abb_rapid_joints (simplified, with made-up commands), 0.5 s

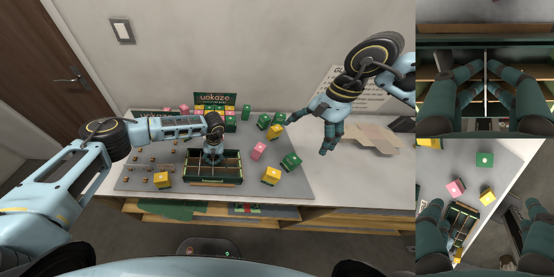R joints 102 67 -84 109 -80 104 14, 435 -292 292, 0 0 -100, -87 -50 0, 112, tips 19 -66 131, 19 66 131, -19 66 131, -19 -66 131. L joints 77 12 -96 80 -100 79 -21, 469 -3 60, -2 -1 -100, 0 -100 1, 3, tips 19 10 130, 19 -9 131, -19 -8 130, -19 11 130. Torso joints 718. Base. Head 3 50. Camera 131 2 614, 64 4 -77, 5 -100 0
T_ROB_R: MoveAbsJ [101.5,66.6,-84.0,109.5,-80.0,103.9,14.4], v10, fine, tool0;
T_ROB_R: g_MoveTo 111.7;
T_ROB_R: Set_thumb [18.6,-65.9,131.1];
T_ROB_R: Set_index [18.6,65.7,131.2];
T_ROB_R: Set_middle [-18.6,65.7,131.2];
T_ROB_R: Set_ring [-18.6,-65.7,131.2];
T_ROB_L: MoveAbsJ [77.2,12.4,-96.0,79.6,-100.0,79.1,-21.5], v10, fine, tool0;
T_ROB_L: g_MoveTo 2.9;
T_ROB_L: Set_thumb [18.6,10.4,130.0];
T_ROB_L: Set_index [18.6,-8.7,130.9];
T_ROB_L: Set_middle [-18.6,-8.1,130.4];
T_ROB_L: Set_ring [-18.6,10.9,130.3];
Set_torso [718.4];
Set_base [0.0,0.0,0.0];
Set_head [3.1,50.1];

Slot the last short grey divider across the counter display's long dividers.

T_ROB_R: MoveAbsJ [101.5,66.7,-84.0,109.6,-80.0,103.9,14.5], v10, fine, tool0;
T_ROB_R: Set_thumb [18.6,-65.8,131.2];
T_ROB_L: MoveAbsJ [81.4,24.8,-92.8,93.3,-97.4,83.8,-7.1], v150, fine, tool0;
T_ROB_L: g_MoveTo 23.5;
T_ROB_L: Set_thumb [18.6,19.5,131.1];
T_ROB_L: Set_index [18.6,-20.6,131.0];
T_ROB_L: Set_middle [-18.6,-20.0,131.5];
T_ROB_L: Set_ring [-18.6,20.1,131.3];
Set_base [-0.2,0.2,0.0];
